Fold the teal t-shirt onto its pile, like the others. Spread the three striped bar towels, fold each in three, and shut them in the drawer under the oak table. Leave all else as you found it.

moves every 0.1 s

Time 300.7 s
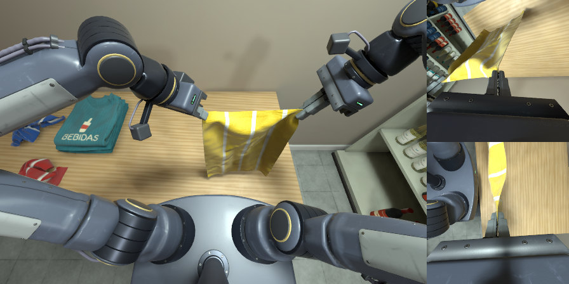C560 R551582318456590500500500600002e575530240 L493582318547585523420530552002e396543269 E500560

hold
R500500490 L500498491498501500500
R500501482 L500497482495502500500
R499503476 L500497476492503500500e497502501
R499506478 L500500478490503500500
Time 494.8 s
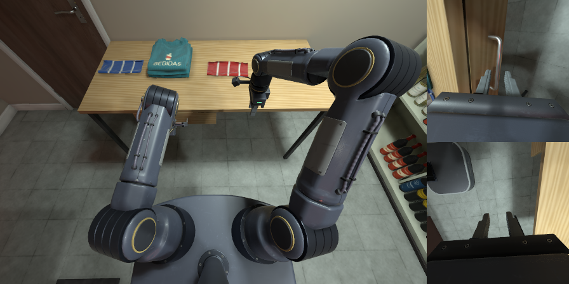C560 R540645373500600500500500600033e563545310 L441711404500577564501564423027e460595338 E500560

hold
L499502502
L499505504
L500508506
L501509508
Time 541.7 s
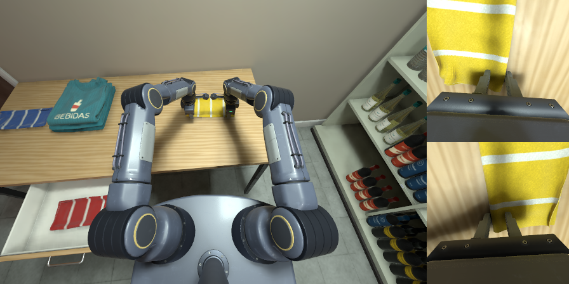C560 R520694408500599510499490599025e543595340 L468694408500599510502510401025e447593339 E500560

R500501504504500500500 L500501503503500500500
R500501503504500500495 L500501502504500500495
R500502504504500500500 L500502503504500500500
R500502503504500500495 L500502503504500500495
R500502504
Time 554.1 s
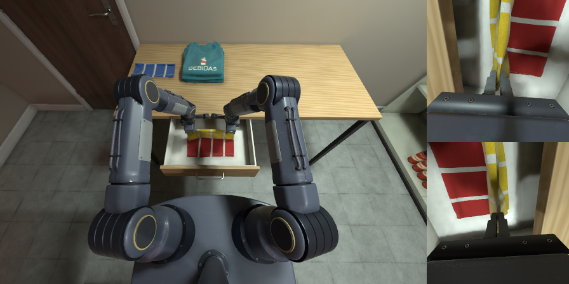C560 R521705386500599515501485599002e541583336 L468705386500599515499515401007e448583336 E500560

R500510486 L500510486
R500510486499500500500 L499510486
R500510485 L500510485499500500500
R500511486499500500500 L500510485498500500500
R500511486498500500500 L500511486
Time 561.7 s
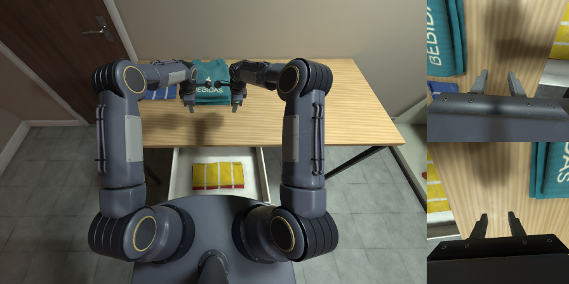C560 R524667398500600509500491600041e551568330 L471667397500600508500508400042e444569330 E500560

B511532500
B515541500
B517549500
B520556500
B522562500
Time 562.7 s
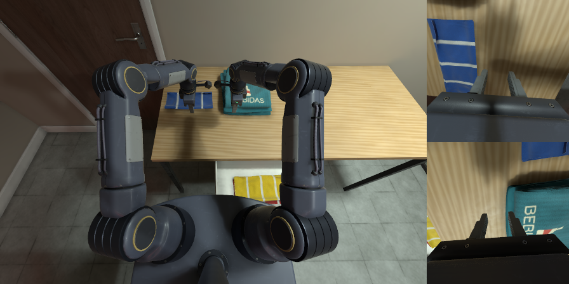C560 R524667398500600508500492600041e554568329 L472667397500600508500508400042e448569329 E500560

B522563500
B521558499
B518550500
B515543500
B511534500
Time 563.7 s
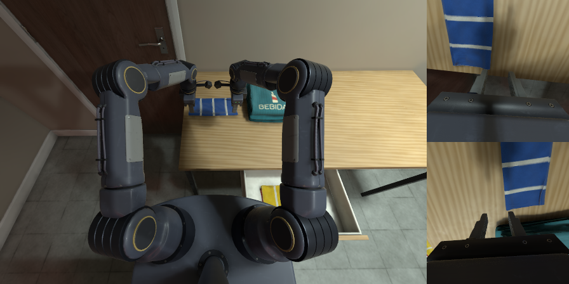C560 R525667398500600508500492600041e551568330 L472667397500600508500508400042e444569330 E500560

hold
hold
hold
hold
R500502502 L500502502
R500506507 L500506506
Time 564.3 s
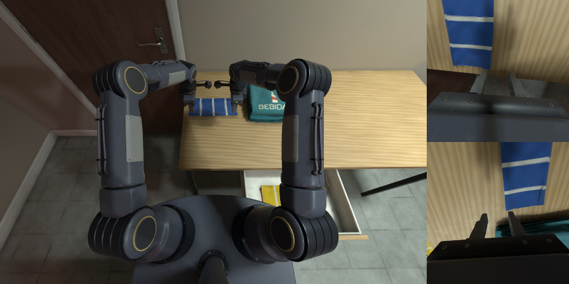C560 R524667398500600508500492600041e550569331 L472668398500600508500508400042e445570331 E500560

R499512511 L500512510
R499516514 L501516513
R499520515501499500500 L501519514501499500500
R499522515 L501522514
R499523513 L500523512
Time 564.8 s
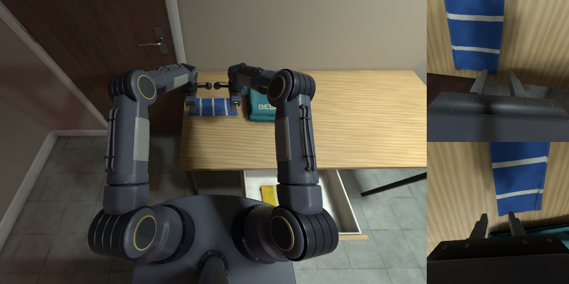C560 R524676405500600509499491600041e548580335 L472676404500600508501508400042e447580335 E500560

R500524511 L500524510501499500500
R500525508501499500500 L500524507
R500524505 L500524505
R500523502 L500523502501500500500
R500521500 L500521500
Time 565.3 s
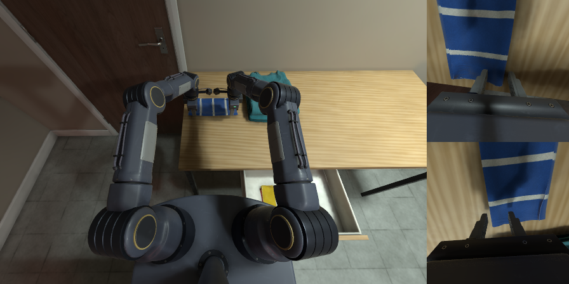C560 R524689410500600509498491600041e546592339 L472689408500600509502509400042e450592338 E500560

R500516499 L500516499
R500511499 L500511499
R500506499 L500505499
hold
hold
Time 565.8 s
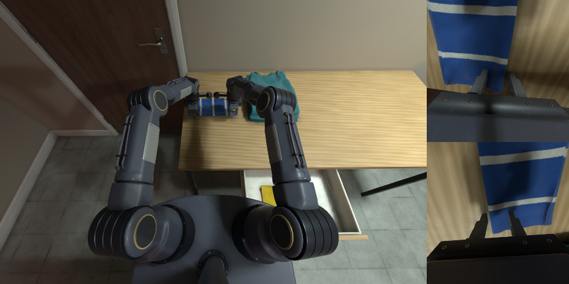C560 R524694410500600509498491600042e545597340 L472694409500600509502509400041e450596339 E500560

R500501499500500500496 L500502499500500500496
hold
R500501499501500500492 L500502499501500500492
hold
R500501502502500500496 L500502500501500500488
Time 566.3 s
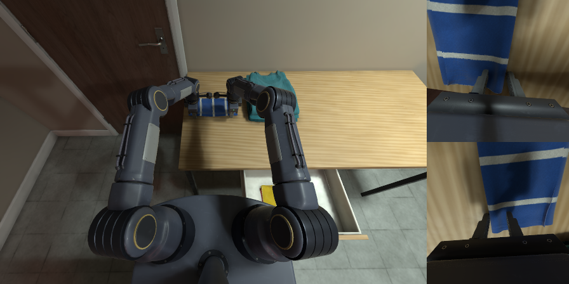C560 R524694410500600509498491600034e545597340 L472694409500600509502509400034e450596340 E500560

R500501503502500500500 L500501504502499500500
R500501503503500500494 L500501503503500500495
R500501503503500500500 L500501504504500500500
R500501503503500500496 L500501503504500500495
R500501504504500500500 L500501504504500500500
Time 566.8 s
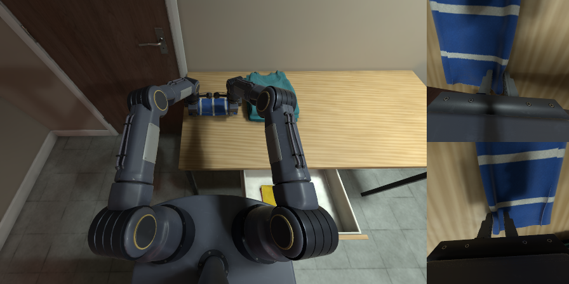C560 R524694411500599512498488599022e545596340 L472694410500599512502512401022e450595339 E500560

R500501503504500500494 L500501502504500500495
L500502503
R500501502502500500495 L500502502502500500495
R500502503 L500502503
R500502502501500500493 L500502503501500500493
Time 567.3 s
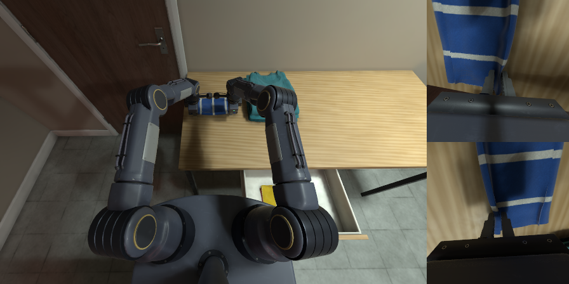C560 R524694412500599515498485599013e545595340 L472694411500599515502515401014e450594339 E500560

R500502503501500500493 L500502503501500500493
R500502502501500500495 L499502501
R500502501500500500495 L499503501
R500502501500500500495 L500503501
R500503501 L500503501
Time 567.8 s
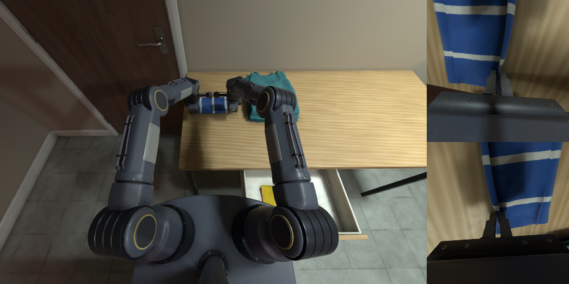C560 R524694414500599516498484599008e545596340 L472694413500599516502516401007e451595339 E500560

R500503501
L499503500
hold
hold
hold
R500501499 L499500499
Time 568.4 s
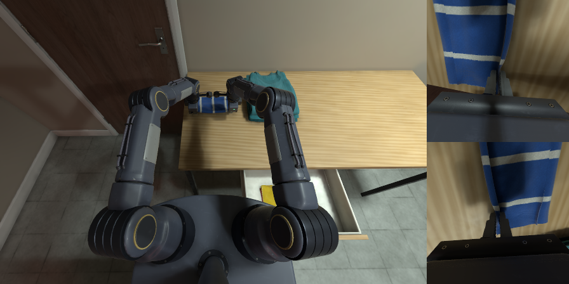C560 R524694414500599517498483599007e545597340 L472694413500599517502517401006e451596340 E500560

R500498499 L499497500
R500493500 L499492501500500500490
R500489500500500500500 L500487501
R500485501 L500484501
R500483500 L500482501
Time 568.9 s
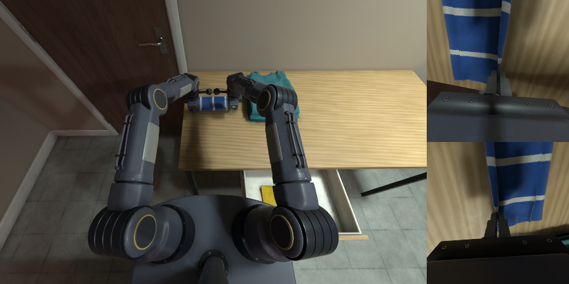C560 R523689415499599517498483599003e545594339 L472689414500599516502516401004e450594339 E500560

R500481501 L500481501
R500482500 L500482500
R501483500501500500490 L500483500
R501485499 L499485499
R500488499 L500488499
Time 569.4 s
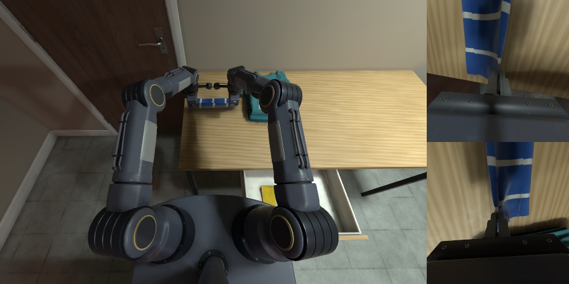C560 R524681416499598517498483598003e546589338 L472681414500599516502516401003e450589338 E500560

R500491499 L500491499
R500495499
hold
hold
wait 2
R500495499 L499495498
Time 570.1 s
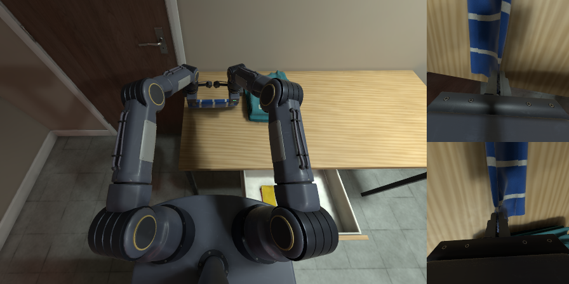C560 R523680416499599517498483598003e546588338 L472680414500599516502516401003e450587337 E500560

R500490498 L499489498
R500483497499500500500 L500483497
R501479495 L500479496
R501477494 L500476494
R501475492 L500475492
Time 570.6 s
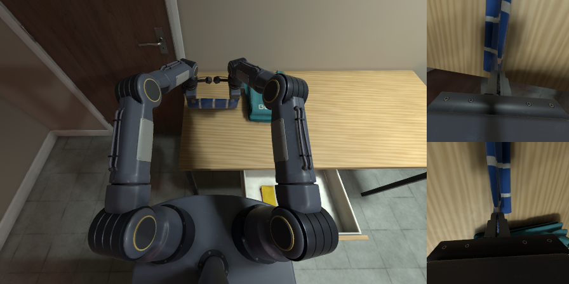C560 R523671414499599516497484599003e547582336 L472671413500599516502516401003e449581335 E500560

R501476491 L500476491
R501477489 L500477490
R501478487 L500478487
R501478485 L500478484
R501478482 L500478482
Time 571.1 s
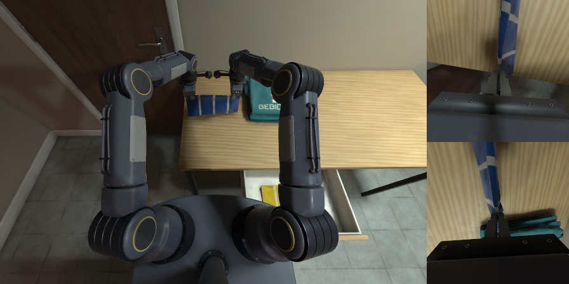C560 R524660409499599516498483599003e549570331 L472660408500599517502517401003e447570331 E500560

R501479480 L500479480
R501480478 L500480478
R500482477 L500482477
R500484477 L500483477
R501486478 L500486478
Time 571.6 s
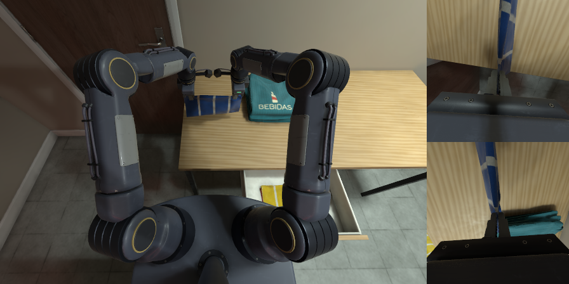C560 R524650399499599517498483599003e552558324 L472650397500599517502517401003e444558323 E500560

R501489481 L500489482499500500500
R500492486 L500493486
R500496492 L500496492
hold
hold
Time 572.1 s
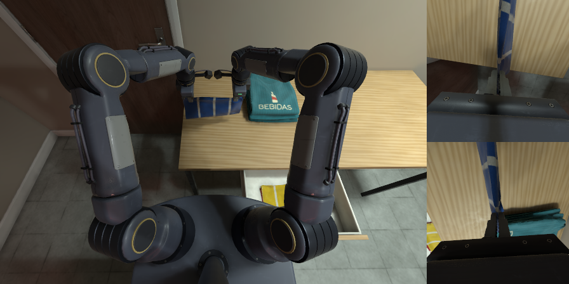C560 R524647393499599516498484599003e554553320 L473647392500599516502516401003e442553319 E500560

hold
hold
B500499500
B498494500
B494486500
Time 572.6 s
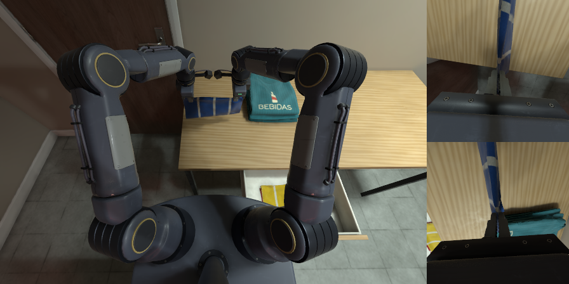C560 R524647393499599516497484599003e554553319 L473647392500599516502516401003e443553319 E500560

B490476500
B487467500
B484458500
B482451500
B479445500
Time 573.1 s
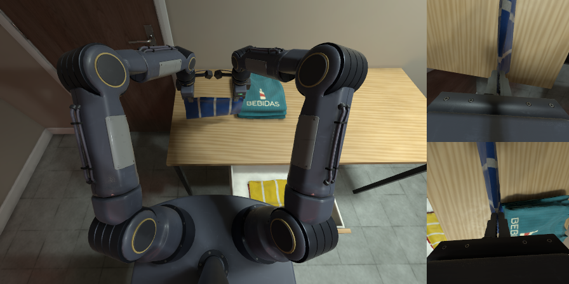C560 R524647393499599516498484599003e554553319 L473647392500599516502516401003e443553319 E500560

L500499499 B477439500
B475435500
B474432500
B474431500
B475433500
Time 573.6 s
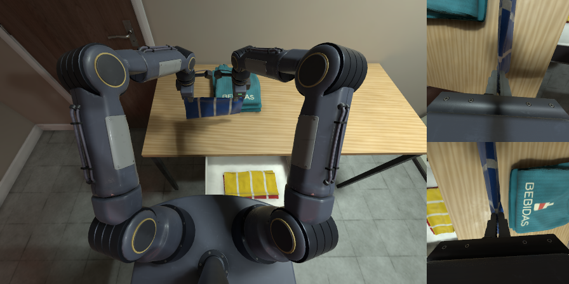C560 R524647393499599516498484599003e553553320 L473647392500599516502516401003e442553319 E500560

B475434500
B476437500
B477441500
B479446500
B482453500
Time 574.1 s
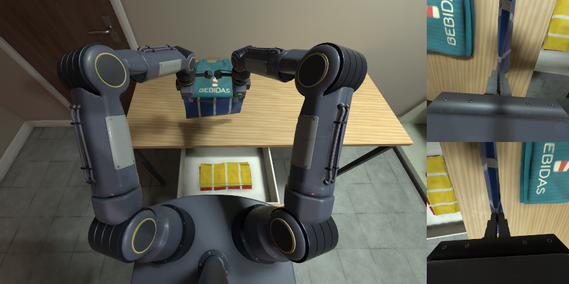C560 R524647393499599516498484599003e553553320 L472647392500599516502516401003e442553320 E500560

B485461500
B488468500
B491477500
B495486500
B496494500
